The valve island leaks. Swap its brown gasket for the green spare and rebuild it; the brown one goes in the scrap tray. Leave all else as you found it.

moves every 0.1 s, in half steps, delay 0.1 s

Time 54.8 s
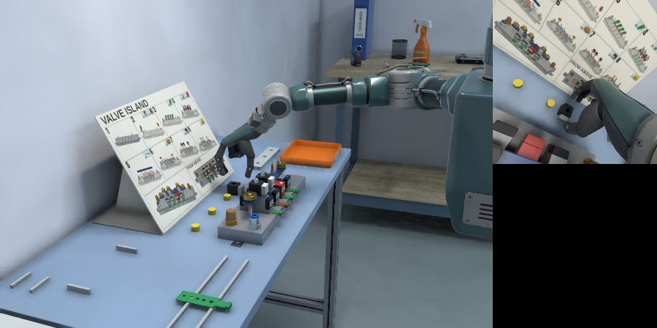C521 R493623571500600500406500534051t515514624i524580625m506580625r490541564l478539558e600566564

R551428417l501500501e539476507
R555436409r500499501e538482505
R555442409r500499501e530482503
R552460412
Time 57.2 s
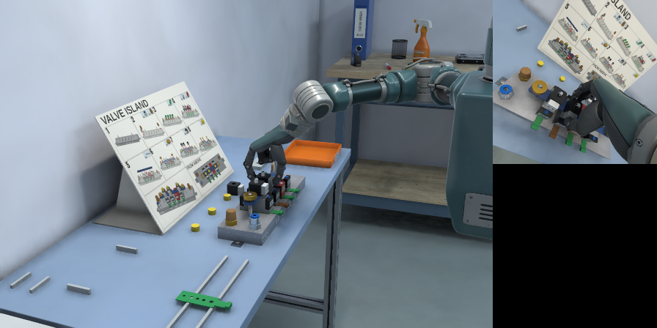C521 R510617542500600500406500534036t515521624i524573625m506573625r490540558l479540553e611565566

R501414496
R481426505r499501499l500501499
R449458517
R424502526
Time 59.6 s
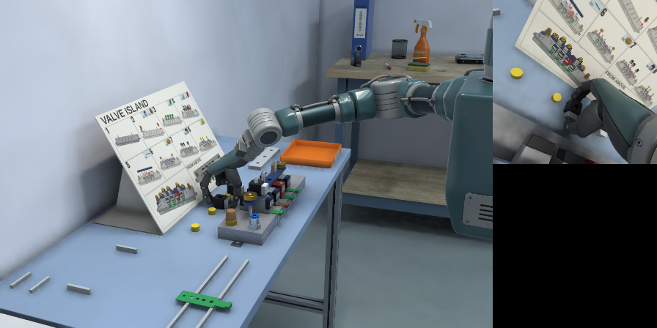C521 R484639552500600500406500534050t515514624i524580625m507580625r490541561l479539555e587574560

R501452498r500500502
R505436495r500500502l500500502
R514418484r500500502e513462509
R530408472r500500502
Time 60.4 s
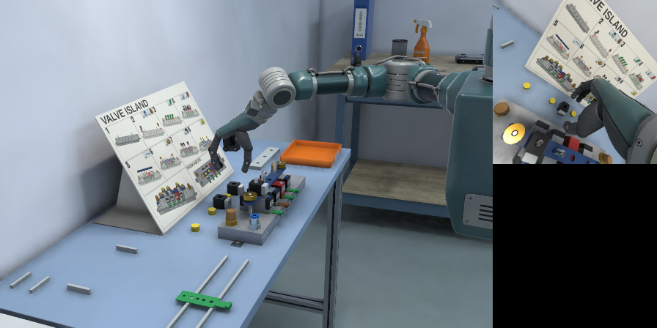C521 R493610544499600500406499534051t515514624i524580625m507580625r490541566l479539560e596563564

R570466436
R564494442e530490505
R538536461
R512566482
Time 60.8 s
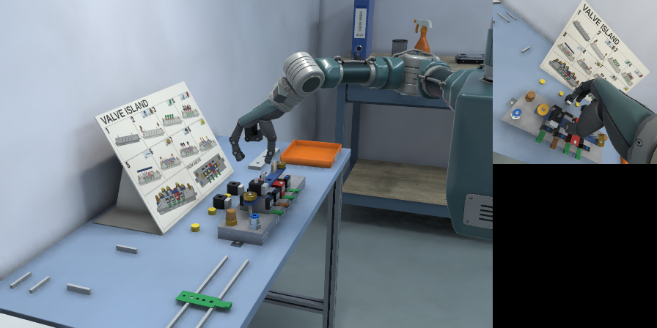C521 R506604532499600500406499534051t515514624i524580625m507580625r490541566l479539560e602561565

R501576496
R500562498t500503500i500497500m500497500
R501540498t500505500i500495500m500495500
R501524498m500495500
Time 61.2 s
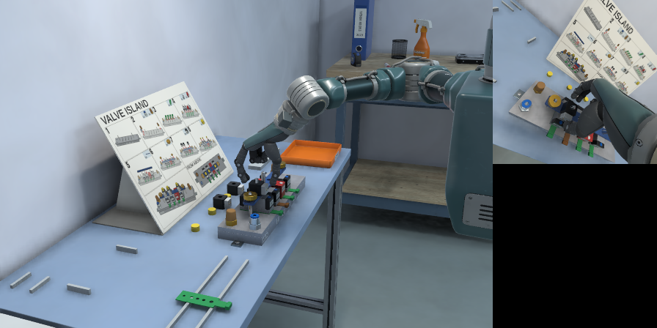C521 R506618532500600500406500534048t515515624i524579625m507579625r490541566l479539560e602566565

R501510498i500499500m500498499
Rt501507499i499497500m500497499r500500498l500500498
Rt500499500i499500500m500499500r500500501l501500500
Rt500503500i500498500m500497500r500499500l500500499
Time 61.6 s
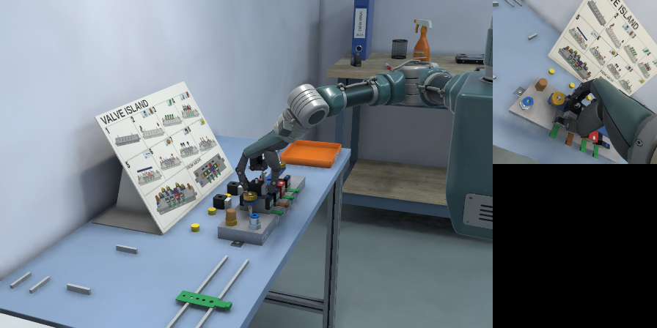C521 R507621532500600500406500534039t515520624i523575625m507575625r490541565l478539559e602567565

Rt500507499i500496499m500495499r500500498l500501498
R501500498t501510499i500495500l501500497
Rm500495499r500500497l501501497
Rt501510499i500494500m499494499r500500497
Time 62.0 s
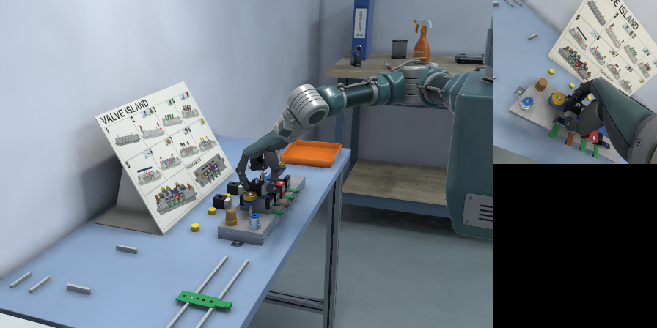C521 R507621532500600500406500534037t515522624i524574625m507574625r490540563l479540556e602567565

Rm499493499l500500498
Rr500500497l500500498
R501496498t501510498i499494499l500500498
R501472498r500501497l500501498
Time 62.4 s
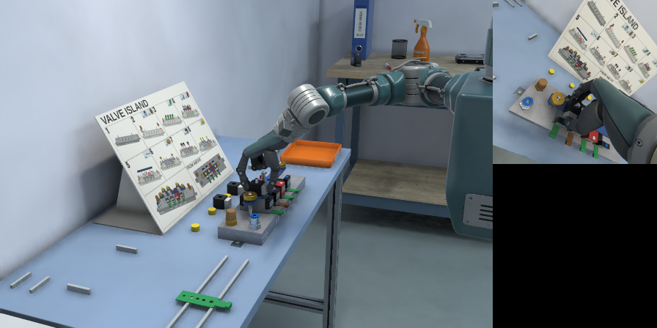C521 R507620532500600500406500534036t515521624i524573626m506573625r490540559l479540553e602567565

R501444498
R501422496
R497416495t500511498m500494498r499501498l500501499e492464500
R467440494
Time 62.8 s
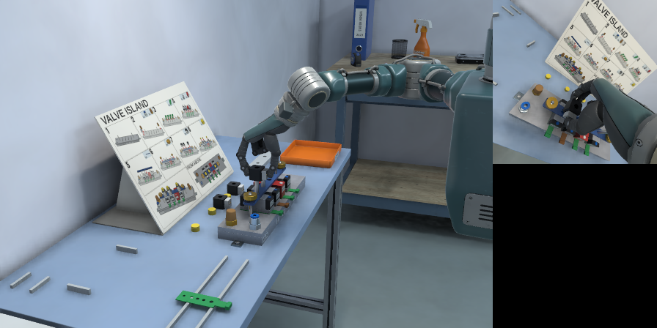C521 R506605531500600500406500535036t515521624i523573626m506572625r490542557l478542552e602562565

R435476496
R414526495
R414560495
R426582494
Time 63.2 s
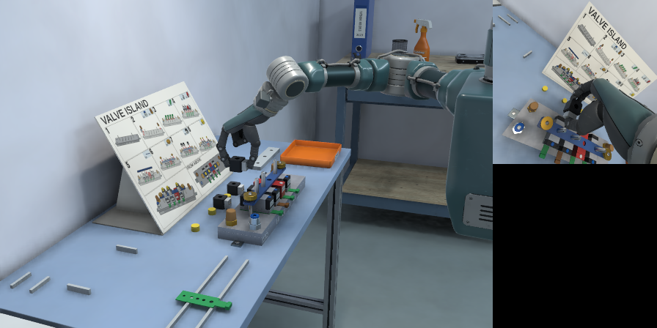C521 R489612531501600499406501534036t515521624i523573626m506572625r490542556l478542551e588563562

R435592496
R443596496e455542477
R450594496e459540476
R464580497e468534479
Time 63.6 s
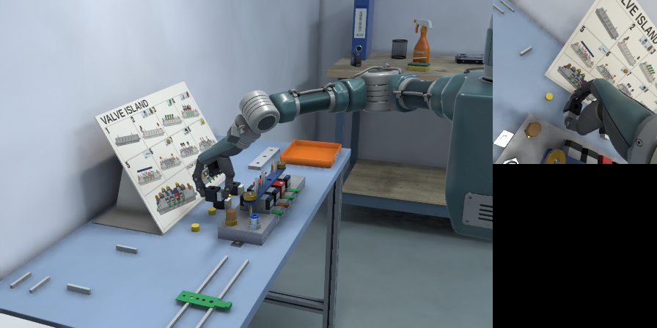C521 R477631530501600500406501534036t515521624i523573626m506572625r490542556l478542551e577571557

R483564498
R496538499
R500520498t500508498i500496499m500496499r500501500
R500508498t500503500i500499500m500499500
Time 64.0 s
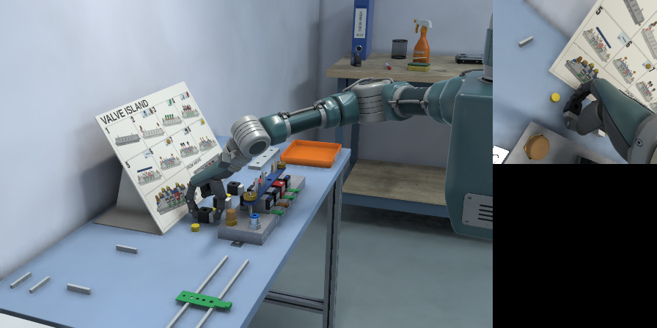C521 R476638531500600500406500534036t515521624i523573626m506572625r490542556l478542551e575576555

Rt500499500i500501500m500501500r500499500
Rt500499500i500502500m500501500r500499500
Rt500499500i500502500m500502500
Rt500498500i500503500m500503500
Rt500494500i500506500m500506500r500500501l500499501
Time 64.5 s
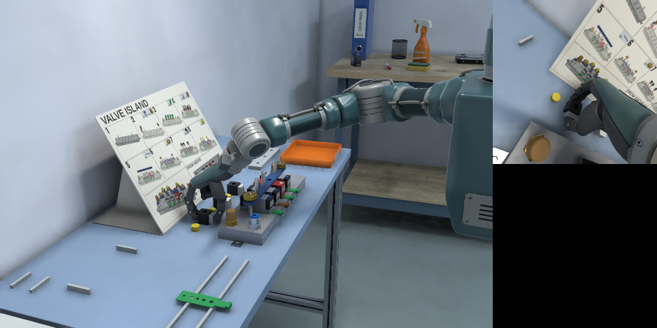C521 R476639531500600500406500534041t515519624i524575626m506575625r490541556l478542551e575576555

Rr500499502l500500503
Rr500499506l500498505
R501494498r500499504l500499503
R501482498r500500503l501498504
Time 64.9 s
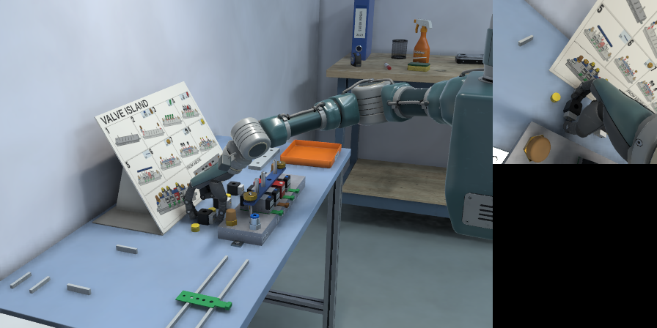C521 R476638531500600500406500534052t515513624i524580626m506580626r490540561l478540556e575576555

R501466496r500500502
R501448498r500500502l501499503
R507434496t500505500i500496500m500495500r500500504
R523424492i500495500
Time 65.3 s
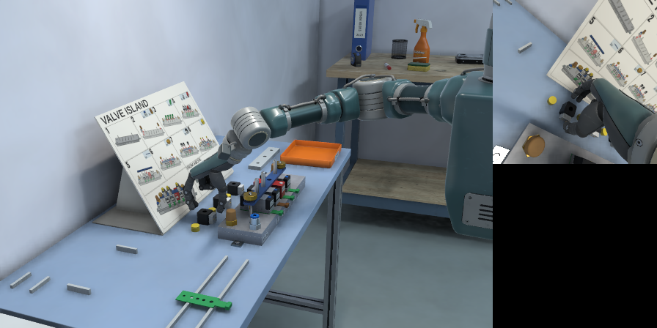C521 R477627530500600500406500534048t515515624i524579626m506578626r490540565l479539559e576572556

R538420486t500502500i500499500m500499500l500500501e527460518
R553424480t500508499i500496499m500496499r500500499l500500499
R562432478t500501500i500498500m500499500r500501500l500500501
R574444475t501509499i500494500m500494499r500500499l500500499
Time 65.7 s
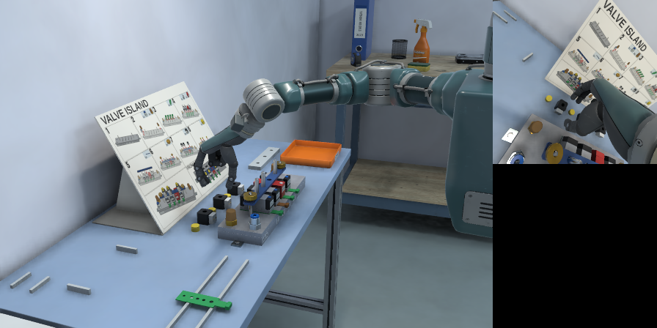C521 R488612527499600500406499534039t515520624i524575625m506574625r490540566l478539559e583565560

R578460474t500498500i500501500m500501500r500500501l500500501
R576486474i500501500
R560516478
R534550487e522514505
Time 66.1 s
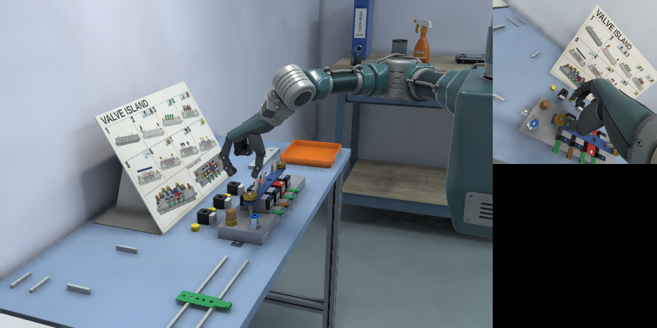C521 R501610523499600500406499535040t515519624i524575625m506575625r490540566l478539560e592564563

R511564493t500504500i500496500m500496500
R499552496i500495500
R499530496i500495500m500496500
R501512498t500503500i500498500m500499500l501500499
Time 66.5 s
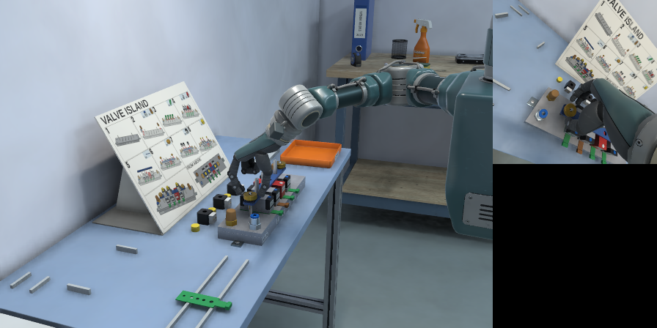C521 R502620522500600500406500534033t515523624i524570625m506571625r490540566l478539560e593567563

Rt500499500i500499500l501500500
Rt500502500i500498500m500499500
Rt500509498i500495499m500495499r500500497l500501498
Rt500502500i500497500m500497500r500500499l500501500
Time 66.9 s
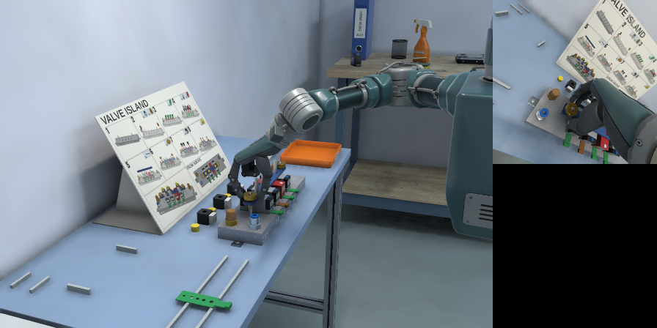C521 R502621522500600500406500534027t515526624i524568625m506569625r490540566l479539559e593568563

Rt500502500i500496500m500496500r500500501
Rt500496501i500501500m500497501l500500501
Rm500496501r500500501
Rt500505499i499496499m500498499r500500499
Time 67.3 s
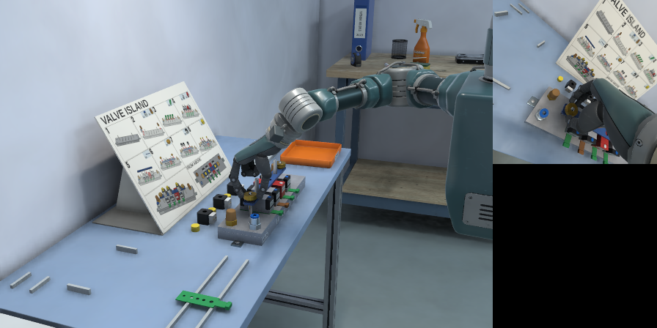C521 R502621522500600500406500534027t515525624i524567625m506566626r490540566l479540560e593568563

Rt501515496i499491498m500495497r500500497l500500498
Rt502523493i499488497m500491495l501500497
Rt501515496i499491498m500493497r500500497
Rt501512497i499493498m500494498r500500497l501501498
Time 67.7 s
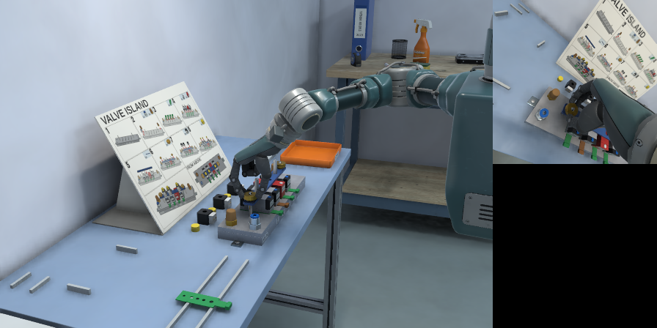C521 R502621522500600500406500534022t515529623i524565625m506566625r490540563l479540557e593568563

Rr500500497l500500498
Ri499492498r500500497l500500498
hold
Rt501513497r500501497l500501498
hold
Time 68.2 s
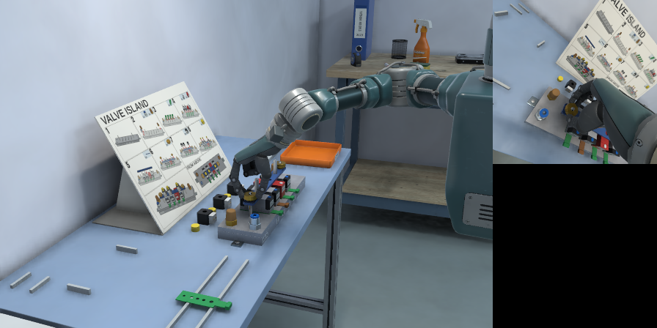C521 R502621522500600500406500534022t515528624i524565625m506566625r490540559l479540554e593568563

R501500498500484500500
R501500496502446500500r500501498l500501498
R501500496502416500500t501515495i498491497m499493497e540482510
R501498498500410500500t502517495i498490497m499492497l500501498
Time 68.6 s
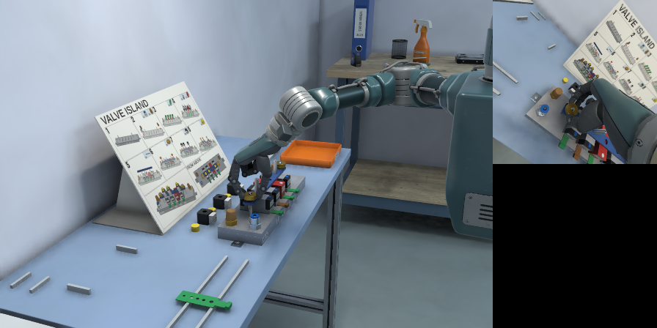C521 R502621522501600501400501502022t515529624i524565625m506566625r490541557l478542552e597566564

R501498498500416500500t502519494i498489497m500491497r499501499
R501498496500438502500
R501498496499468502500r499502499
Rt502515495i499491497m500493497e500496500
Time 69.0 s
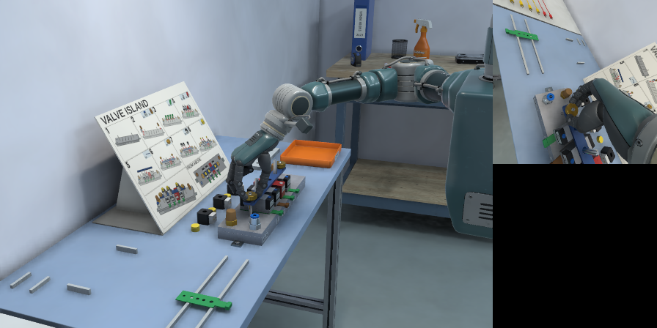C521 R502621522500600499409500459021t515529624i523564625m506565625r490543556l478542551e599565564

R501498496500498500500t501512497i500493498m500495498
Rt501513496m500494498
Ri499493498
Rt502516495i499492497m500493497
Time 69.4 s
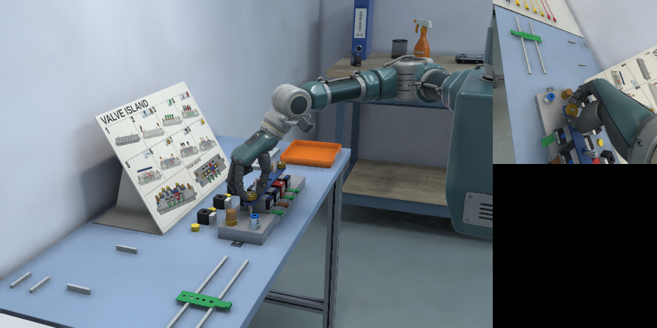C521 R502621522500600500409500459021t515528624i524564625m506565625r490543556l478542551e599564564

Rt501508498i499496499m500497499
Rt500500501i501500500m500499500
R501496496500518500500t500499500i500501500m500501500
R503498495500548500500t500499500i500502500m500502500e504518499
R501500498500574500500t500498499i500503500m500502499e501548496
R502500500500590500500t500497500i500503500m500503500e483556490
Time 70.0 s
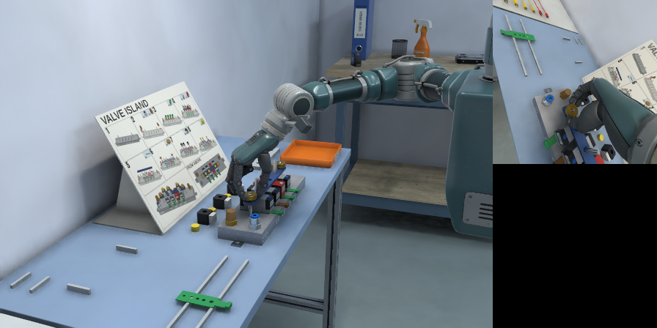C521 R502620522500600500402500480025t514526624i524566625m506568625r490543556l478542551e599568564

R499500502500598500500t500493500i500508500m500507500r500498504l500498503
R488500503500570500500m500508500l500499503
R479502507502530501500t501495500i500506500m500505500r500498507l501498505
R481502521502506500500m500501500r500500504l501499503
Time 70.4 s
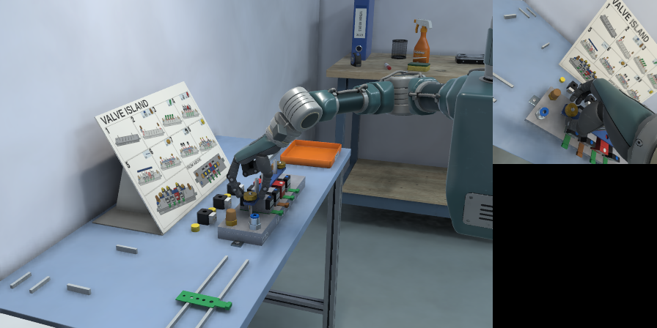C521 R500621523500600499406500534039t514520624i524574625m506576625r490541559l478541553e592574562

R486500535r500500504
R478498535t499504500l500500502
R464498522t499506500r500500502
R456498499t500508500r500500502l500500502
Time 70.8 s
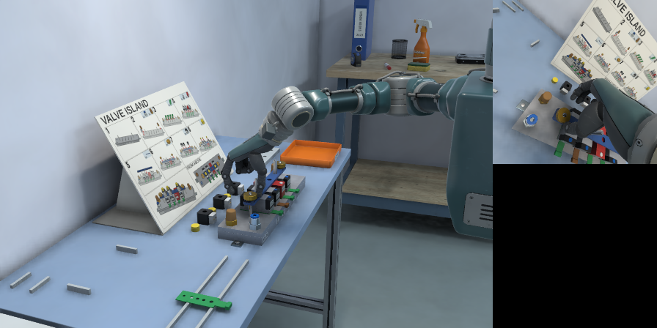C521 R496621529500600500406501535047t513513624i524575625m506576625r490541564l478540557e591574562

R459498478t503509500
R477496460t505508500r500499501l501500501
R500496451t506504500r500499501l501500501
R523498461t504500500
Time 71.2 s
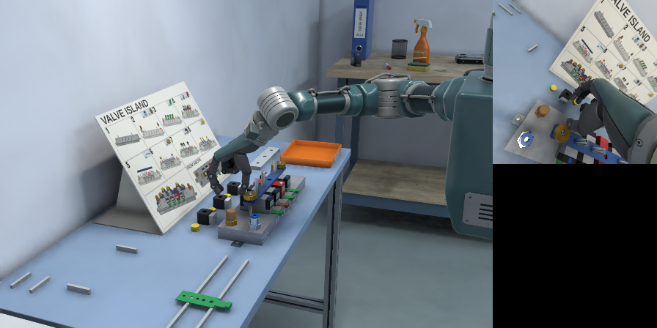C521 R490621525500600500406500534037t514523624i524575625m506576625r490541566l478540559e585575559

R537500476t502497500l500499501
R541500500t499496500
R539500517t496492501e541490514
R523500533t495493501e536486513
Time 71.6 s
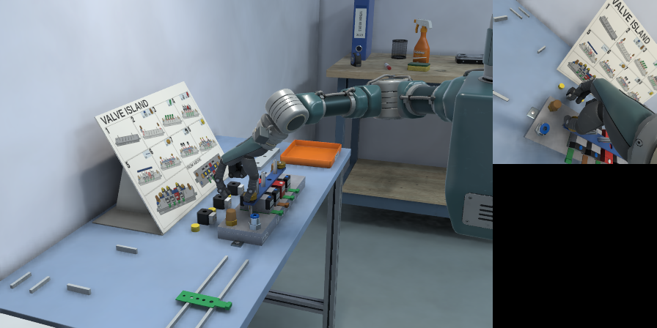C521 R497621521500600500406500534038t521522624i524575625m506576625r490540566l478539560e590574561

R503500545t492495500
R479500540t492500500
R463496524t494504499
R458496496t498505499
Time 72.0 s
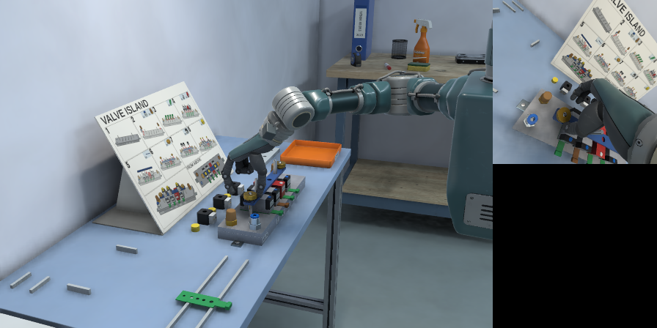C521 R496621529500600500406500535047t512514625i524575625m506576625r490540566l478539560e591573562

R463496477t500505500
R480498462t502504500
R498498453t506503501
R522500457t508499501
